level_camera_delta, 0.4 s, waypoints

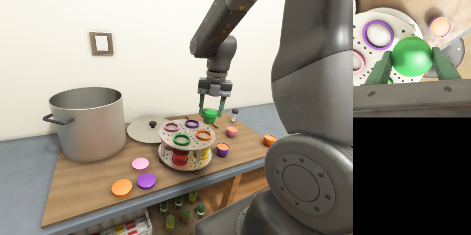R 142 254 565, 1 100 1, 98 -1 -18, 59. Base. Camera 451, 3 45 89, 100 -7 0

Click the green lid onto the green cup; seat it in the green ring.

R430500440499469500486 B500499500
